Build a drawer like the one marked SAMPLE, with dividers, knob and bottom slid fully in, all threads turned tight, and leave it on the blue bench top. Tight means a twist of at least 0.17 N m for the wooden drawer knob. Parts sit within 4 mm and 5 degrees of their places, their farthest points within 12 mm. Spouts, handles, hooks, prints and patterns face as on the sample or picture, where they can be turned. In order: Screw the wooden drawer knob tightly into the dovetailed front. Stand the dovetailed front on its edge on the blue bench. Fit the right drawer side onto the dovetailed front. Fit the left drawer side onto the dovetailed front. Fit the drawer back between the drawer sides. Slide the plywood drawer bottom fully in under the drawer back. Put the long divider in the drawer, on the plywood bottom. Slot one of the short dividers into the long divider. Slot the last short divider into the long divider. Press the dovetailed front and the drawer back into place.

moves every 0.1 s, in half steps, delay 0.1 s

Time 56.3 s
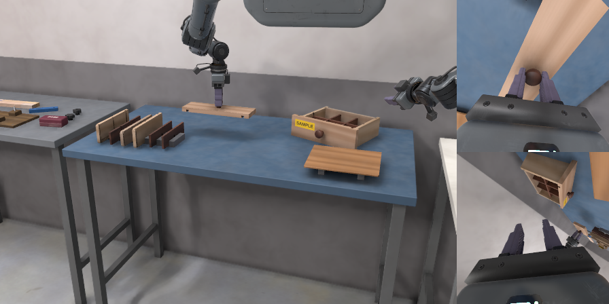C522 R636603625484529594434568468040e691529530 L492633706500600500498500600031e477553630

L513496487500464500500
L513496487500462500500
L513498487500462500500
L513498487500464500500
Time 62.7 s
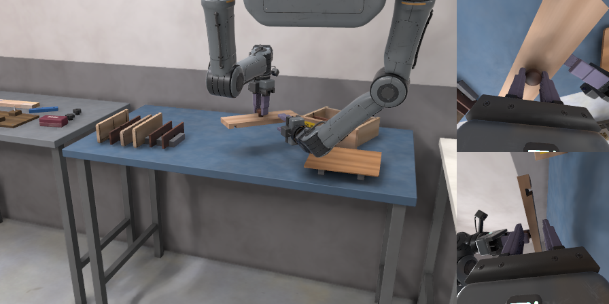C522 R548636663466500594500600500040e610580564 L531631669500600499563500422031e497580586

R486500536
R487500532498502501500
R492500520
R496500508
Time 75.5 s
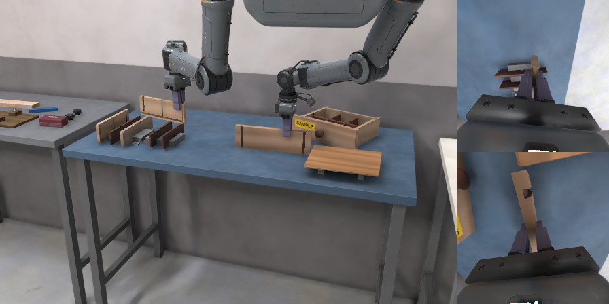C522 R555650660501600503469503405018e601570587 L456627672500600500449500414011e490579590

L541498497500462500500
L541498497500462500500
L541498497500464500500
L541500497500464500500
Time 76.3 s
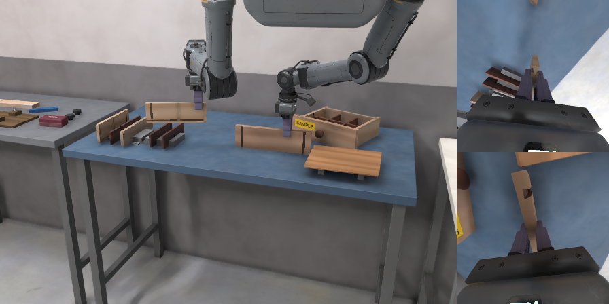C522 R555650660501600503469503405018e601570587 L475626671500600500505500400011e493581582

L541500497500464500500
L539498498500464500500
L539498498500464500500
L541500497500464500500e506500492
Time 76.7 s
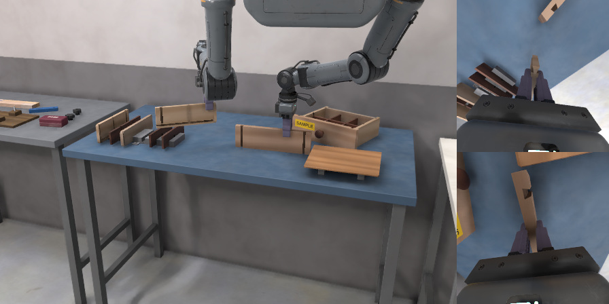C522 R555650660501600503469503405018e602570587 L484626670501600500534500406011e493581580

L541500495500464500500
L542500495500462500500
L541500495500462500500
L541500497500464500500
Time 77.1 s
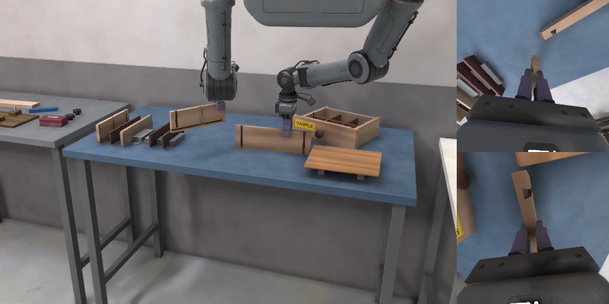C522 R555650660501600503469503405018e601570587 L494626669501600500559500420011e493581579

L541500497500464500500
L541500497500462500500
L541500497498462501500
L539500496498464501500
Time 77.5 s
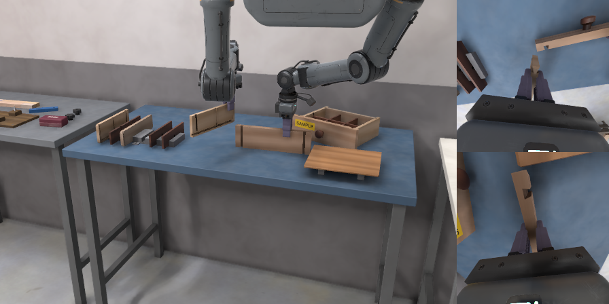C522 R555650660501600503469503405018e601570587 L503627668501600500580500440011e492581579

L537502497500466500500
L530506496500472500500
L523510499500478500500
L513510500500486500500
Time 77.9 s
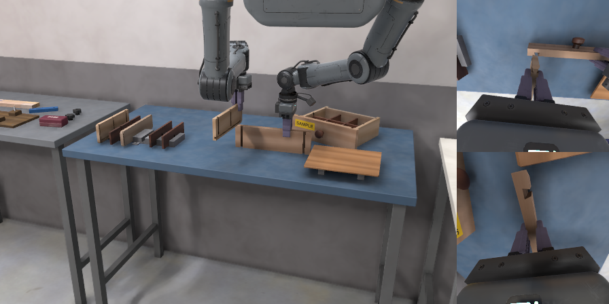C522 R555650660501600503469503405018e601570587 L510627668500600500592500461011e492581580

L506508498500494500500
hold
L501502497498500501500
L500500500
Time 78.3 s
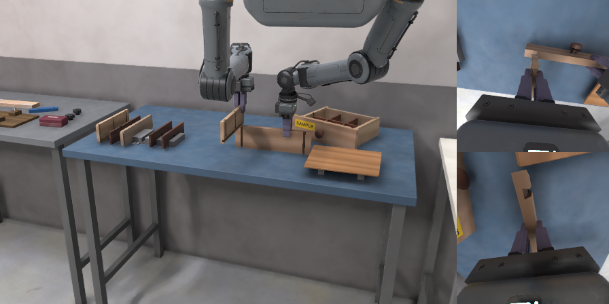C522 R555650660501600503469503405018e602570587 L512629668500600500594500466011e492581580

hold
hold
hold
R502506499499500503500
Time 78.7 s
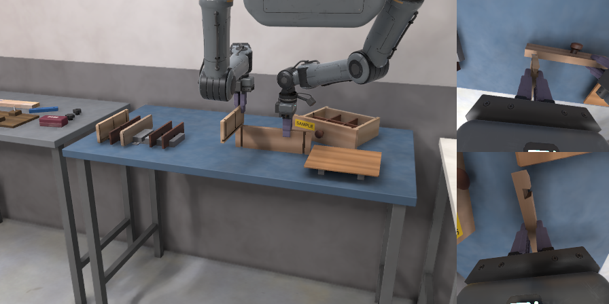C522 R555650660501600503469503405018e601570587 L512629668500600500594500466011e492581580

hold
R502506499499500503500
R502506499499500503500
R500506500497500503500
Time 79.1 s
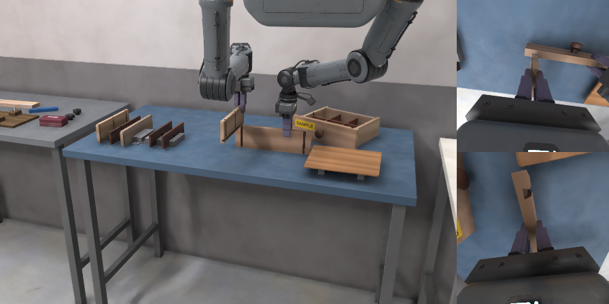C522 R555650661501600501468501405018e601569588 L512629668500600500594500466011e492581580

hold
hold
hold
L500502500500496500500
L500506500
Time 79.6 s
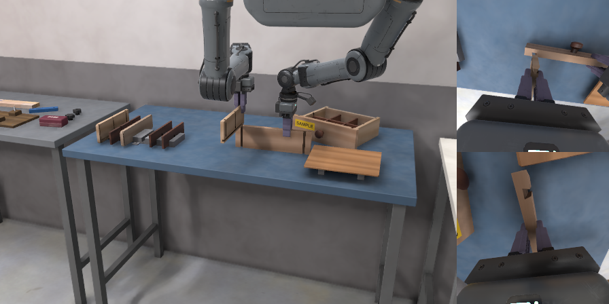C522 R555650661501600500468500405018e600569589 L512629668500600500594500466011e492581580

L500510500500496500500e494500502
L500512500e495500504
L500518500
L500522500
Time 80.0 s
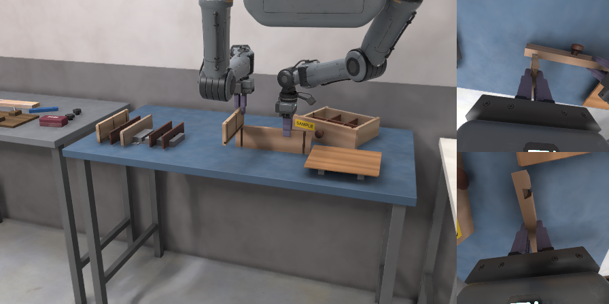C522 R555650661501600500468500405018e600569589 L512631668500600500595500469011e492581581

L499530498
L499538498500500500500
L501534497
hold
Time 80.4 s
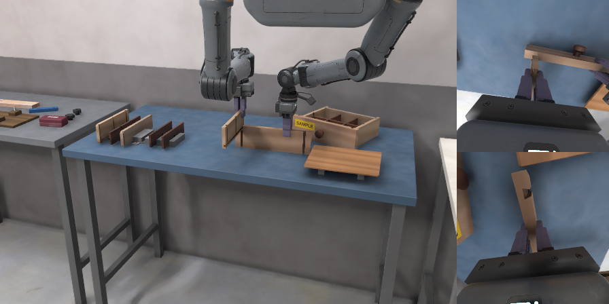C522 R555650661500600500468500405018e600569589 L512635668501600501595499469011e493581580

hold
hold
L499536498
L499554498
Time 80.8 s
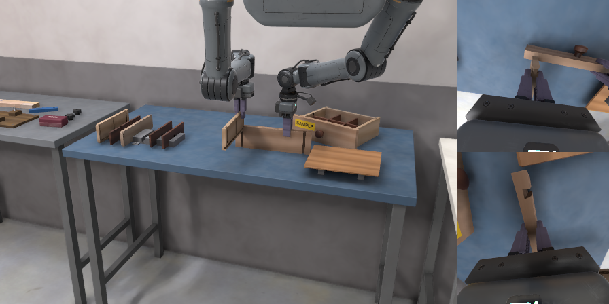C522 R555650661500600500468500405018e600569589 L511636668501600501595500468011e494581580

L501566497
L502570499
L502568499
L502562499
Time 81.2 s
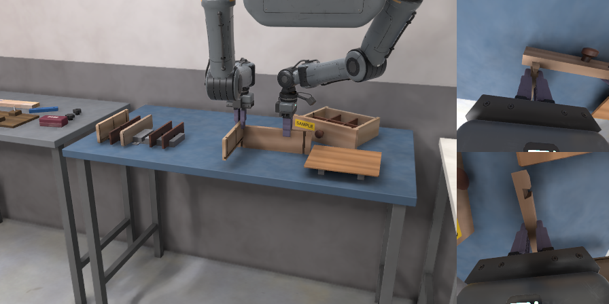C522 R555650661500600500468500405018e600569589 L512647668501600501595500469011e498581580

L501558497
L501556497
L501542497
hold
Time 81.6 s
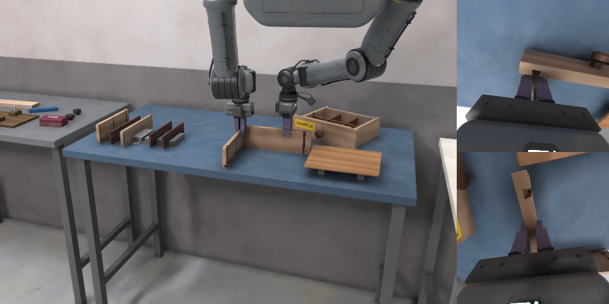C522 R555650661501600500467500405018e600569589 L512653669501600501595500469012e500581581

hold
L500530494
L500518494
L500508494
L500504494
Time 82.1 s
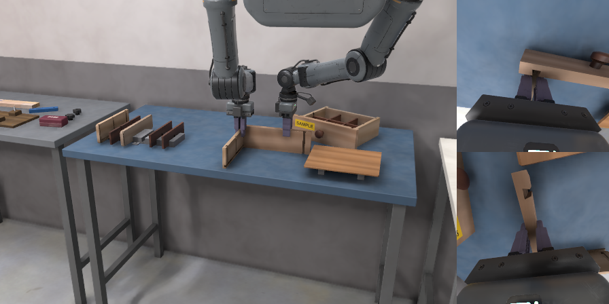C522 R555650661501600500468500405018e600569589 L512653669500600501595500469011e500581581

L500504494
hold
hold
hold
R501506496499498503516 L501504496500500500522
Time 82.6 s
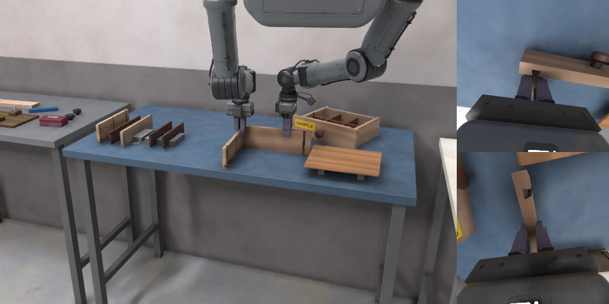C522 R555650661501600500468500405018e600569589 L512653668500600501595500469011e500581581

hold
hold
hold
hold
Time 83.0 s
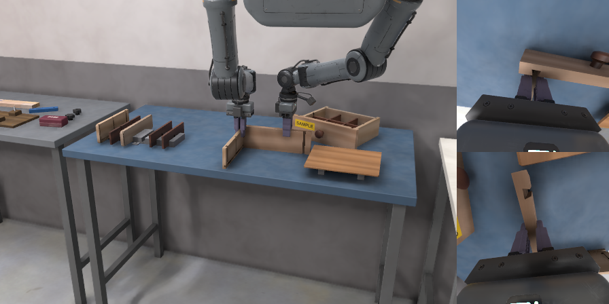C522 R555651661500600500469500405032e600569589 L512653668500600501595500469026e500581581

hold
hold
hold
R500496500 L501496502
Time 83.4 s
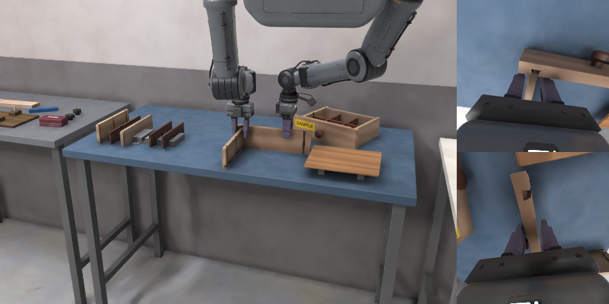C522 R555651660500600500469500405034e600569589 L512653668500600501595500469033e500581581

R500486500 L501484502
R500474500 L498466501
R500462500e503502495 L499452498
R500460500e501500497 L500450500
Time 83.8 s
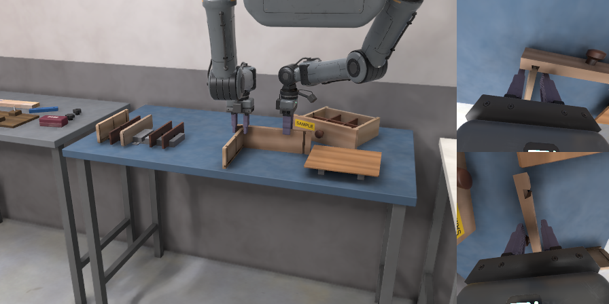C522 R555645660499600500469500405034e601570587 L512646668500600501595500469033e497581580

R503468501 L501462502
R502482499 L500478500
hold
hold
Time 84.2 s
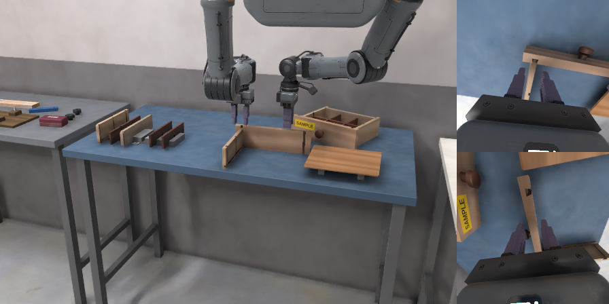C522 R556640661499600500469500405034e600570586 L512640668500600501595500469033e495581580

hold
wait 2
Re505492515
R497500499e509486527
Re509486529
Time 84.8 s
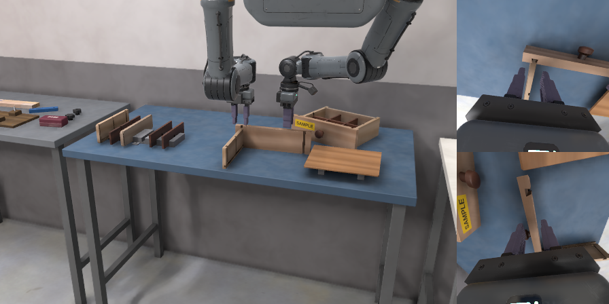C522 R556640660500600500469500405034e601569589 L512641668500600501595500469033e495581580

Re509484529
Re509482529
hold
hold
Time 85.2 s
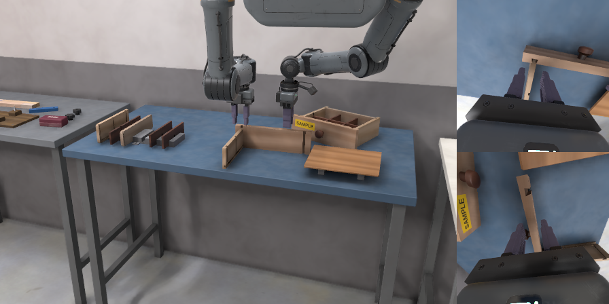C522 R556640661500600500469500405034e603566595 L512641668500600501595500469033e495581580

hold
hold
L500500500
B500500499
B500500491
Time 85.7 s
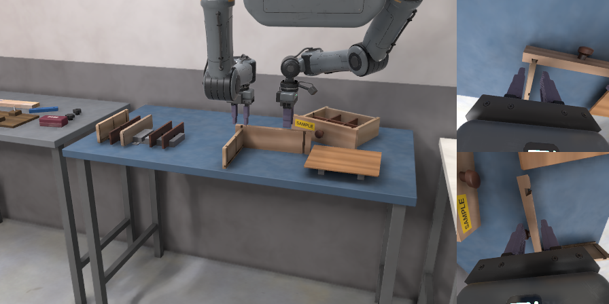C522 R556640660499600500469500405034e603566594 L512641668500600501595500469033e495581580

B499500477
B498500461
B497501447
B496501438
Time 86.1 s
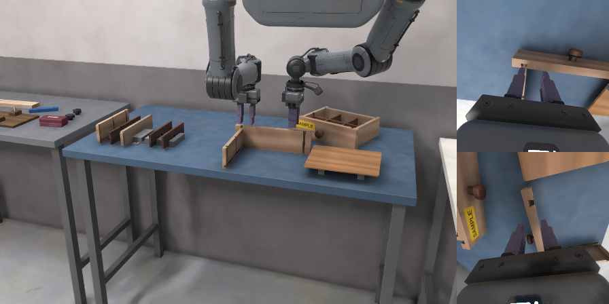C522 R565640659499600500461500408034e608566588 L522641670500600501592500460033e499581586

B496501434
B497501434
B497501439
B497501449
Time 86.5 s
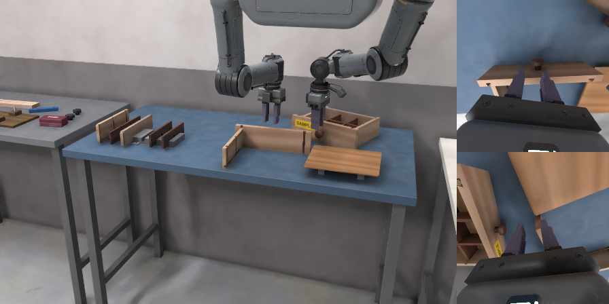C522 R587640653499600500443500418034e614566574 L547641672500600501582500443033e507581594

B498500461
B499500476
hold
hold
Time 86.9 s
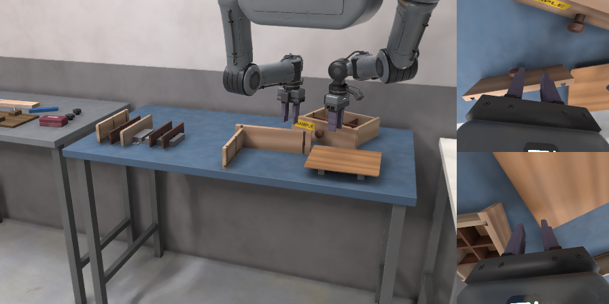C522 R598640647499600500435500424034e616566568 L560641671500600501575500434033e510581597

hold
R502500499
hold
hold
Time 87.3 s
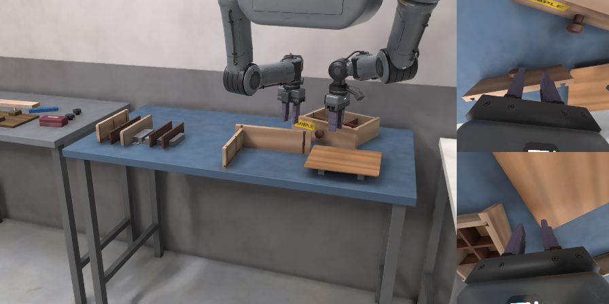C522 R597640648499600500435500424034e616566569 L559641671501600501576500435033e510581597

R501498496503504501490 L491500505500504500500
R503494491504508501500 L480500511503510501500
R503490482509514501500 L466500517505516503500
R503484476514522504500 L452502526506522504500
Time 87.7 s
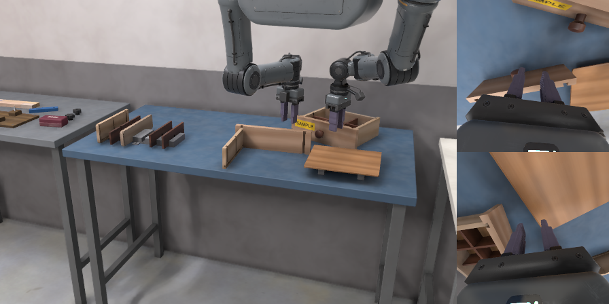C522 R597639646499600503432501427028e616569563 L557641673500600502572501431033e508581597

R504482467518526505500 L439502532506530504500
R507478464519528507500 L431498535506534504500
R507478464520530508500 L428498536506534506500
R508478466520532508500 L426498537506534506500
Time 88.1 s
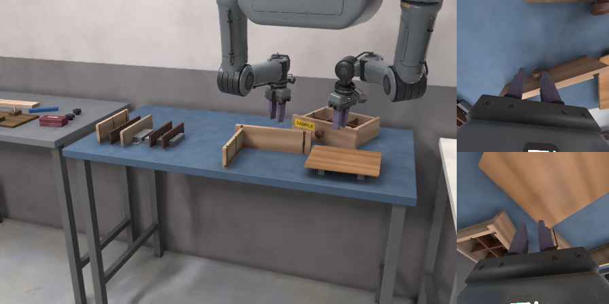C522 R599635639497598517418507443024e617577545 L543640680497600507554507416033e503581596

R507478464520532508500 L426496532506534506500
R507480464520530510500 L426494530504536507500
R507480462519528513500 L423492529504536507500
R505478465519528513500 L425492528504534507500
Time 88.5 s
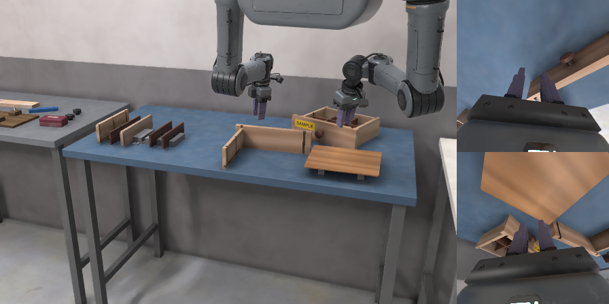C522 R600630631496594533406508466024e623580527 L526639688495599512528513405033e499581596

R505480465519528515500 L423492527502534508500
R509480463520528517500 L422488525502534506500
R509480463520528517500 L423486523502534506500
R507480462518528517500 L423486521501536508500
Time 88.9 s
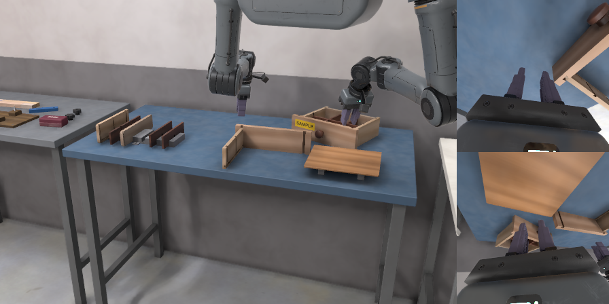C522 R602625623494588548401499488024e632577509 L508637694494599515502515401033e497581596

R507480462519526519500 L420484519501536508500
R507482464519524519500 L418484518501534508500
R507482464519524521500 L420484513498534507500
R507480464519524521500e511472431 L418480514498536507500
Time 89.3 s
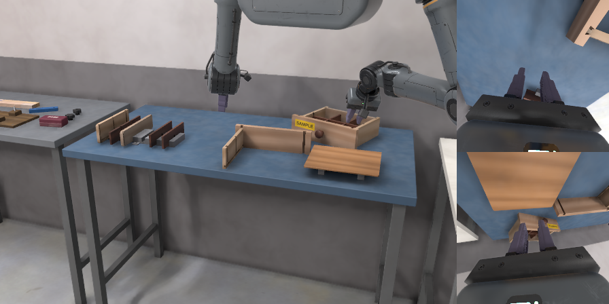C522 R603620614492579561401485507024e636572493 L490634698492598517473515405033e496581599

R509482463519524521500 L418480514498536507500
R509482461518524524500 L417478510498534507500e484492528
R507482462519522525500 L416476508498534507500
R505484463519520525500 L416476506498534507500
